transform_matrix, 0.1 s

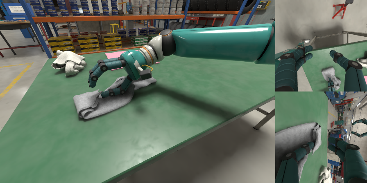R 455 37 874, -24 88 -40, -11 39 92, 37, tips 0 -28 145, 12 26 147, -12 27 147. L 379 341 1001, 0 0 -100, 100 -3 0, 45, tips 0 32 145, 12 -30 146, -12 -31 146. Base. Head -11 37. Camera 193 -17 1045, 78 -16 -60, -20 -98 0
right matrix: -0.965 -0.110 -0.238 0.455 -0.262 0.386 0.885 0.037 -0.005 0.916 -0.401 0.874; gripper: 0.037; thumb: 0.000 -0.028 0.145; index: 0.012 0.026 0.147; middle: -0.012 0.027 0.147
left matrix: 0.026 1.000 0.001 0.379 1.000 -0.026 0.001 0.341 0.001 0.000 -1.000 1.001; gripper: 0.045; thumb: 0.000 0.032 0.145; index: 0.012 -0.030 0.146; middle: -0.012 -0.031 0.146
base: 0.000 0.000 0.000
head: -0.201 0.648

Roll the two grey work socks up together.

right matrix: -0.965 -0.110 -0.238 0.457 -0.262 0.385 0.885 0.031 -0.005 0.916 -0.401 0.876; gripper: 0.038; thumb: 0.000 -0.028 0.146; index: 0.012 0.027 0.147
left matrix: 0.026 1.000 0.001 0.379 1.000 -0.026 0.001 0.341 0.001 0.001 -1.000 1.001
head: -0.202 0.646
